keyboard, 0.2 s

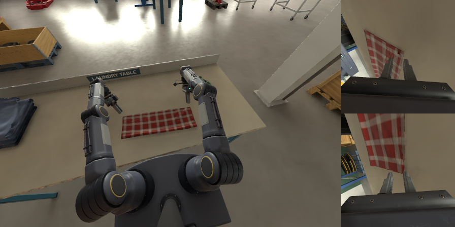R 136 695 551, 13 79 -61, -16 62 77, 24. L -372 700 464, 48 76 -45, -16 57 80, 24. Base. Head -12 57. Camera 1569, 0 84 54, 100 0 0

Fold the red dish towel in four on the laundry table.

-
